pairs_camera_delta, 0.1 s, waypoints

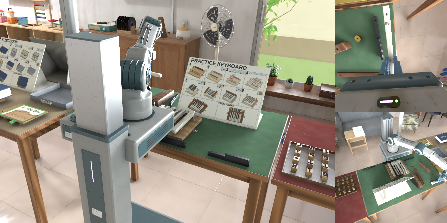R -124 -258 1792, -2 90 43, 48 -36 80, 12. Base. Camera 1431, 2 -90 -43

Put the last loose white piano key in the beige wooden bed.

position x=+0 y=-10 z=-4 rotation rx=+0.1 ry=+0.7 rz=+0.2 grip=-12 | base forward=+0 left=+0 turn_left=+0.0
